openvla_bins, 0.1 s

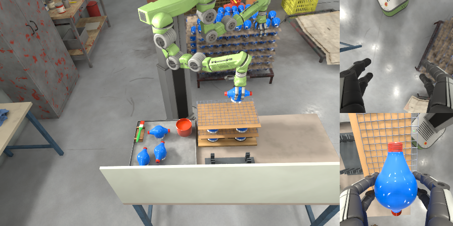R 429 -123 1475, 11 67 73, 9 -74 67, 69, tips 19 -43 146, 18 42 146, -18 42 146, -18 -43 146. L 741 -676 1952, 12 68 72, -21 -69 69, 111, tips 18 64 147, 18 -64 146, -18 -64 147, -18 64 147. Base. Camera 1396, -12 -68 -73

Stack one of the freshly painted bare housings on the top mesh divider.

136 131 138 128 127 126 110 128 128 128 128 128 128 128 128 128 128 128 128 128 128 128 128 128 128 226 128 128 128 128 128 128 128 128 128 128 128 128 128 128 128
